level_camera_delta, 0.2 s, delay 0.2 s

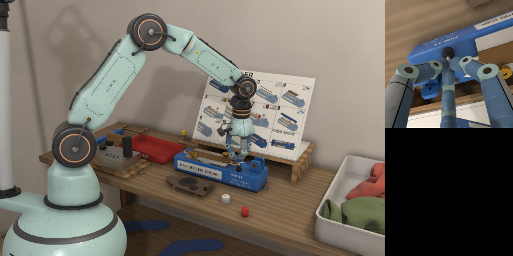R 158 553 1184, 0 100 0, -15 0 99, 2, tips 0 -9 146, 8 5 146, -7 4 146. Base. Camera 665, 0 35 94, 100 1 0

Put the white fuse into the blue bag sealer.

R500509500500500500498t500506497i493495496m507495496
